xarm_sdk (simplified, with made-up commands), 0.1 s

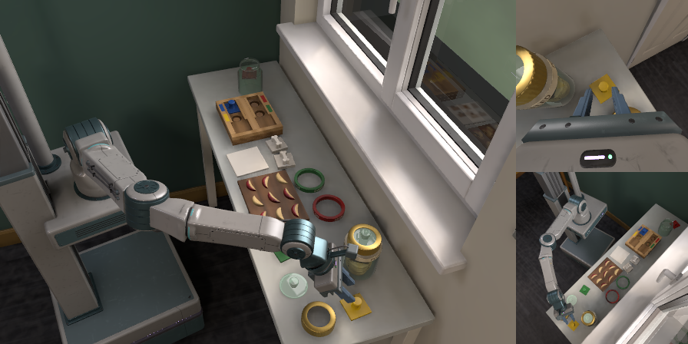R 490 -685 71, 48 -33 -81, -57 -82 0, 36. Base. Camera 26 -1118 1079, 32 63 -71, 89 -46 -1
arm.set_servo_cartesian([489.8, -684.7, 71.5, -179.8, -36.0, -34.9])
arm.set_gripper_position(275)
base.move(0.0, 0.0, 0.0)

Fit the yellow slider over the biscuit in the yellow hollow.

arm.set_servo_cartesian([495.0, -690.3, 56.6, -179.8, -36.0, -34.8])
